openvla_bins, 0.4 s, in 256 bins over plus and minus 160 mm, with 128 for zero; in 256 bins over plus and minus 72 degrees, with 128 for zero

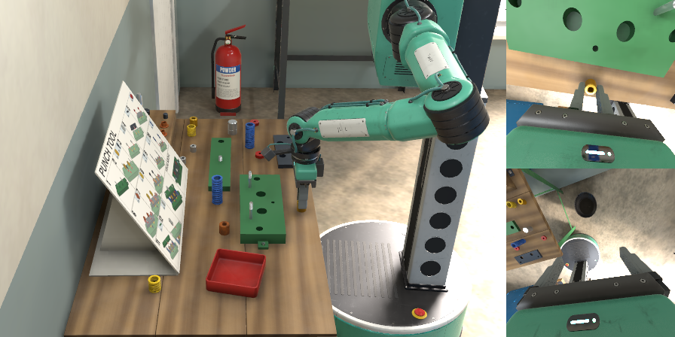R 18 -557 2058, -2 85 53, 8 -53 84, 110. L 120 77 1628, -2 84 54, -3 -54 84, 22. Base. Camera 962, 2 -85 -53

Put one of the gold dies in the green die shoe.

128 128 128 128 128 128 255 101 106 99 128 128 128 0 128 128 128
